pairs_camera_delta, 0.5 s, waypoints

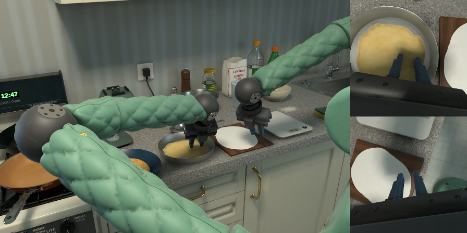R 301 57 1124, 32 66 68, 80 20 -57, 23. L 78 99 1125, -7 62 78, 97 -13 19, 28. Base. Camera 561, -4 -92 -39

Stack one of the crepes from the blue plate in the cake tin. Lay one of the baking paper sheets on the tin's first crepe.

R: position x=+0 y=+0 z=+0 rotation rx=+0.1 ry=+0.0 rz=+0.0 | L: position x=-40 y=-31 z=-52 rotation rx=+0.4 ry=+10.3 rz=+4.7 grip=-3
